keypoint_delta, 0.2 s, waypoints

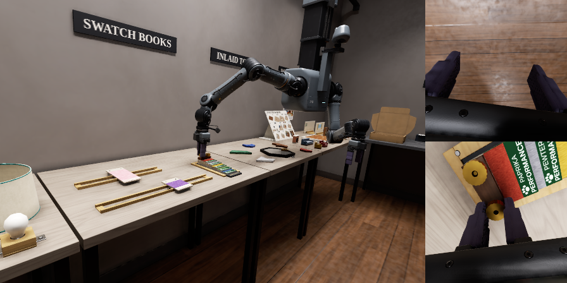R -42 319 1208, 0 100 0, 50 0 -86, 24. L 828 323 1263, 0 100 0, 83 0 55, 94. Base. Camera 382, 1 20 98, 100 -6 0

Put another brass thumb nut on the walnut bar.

R500501500508499492491499507 L500500500 B500500500
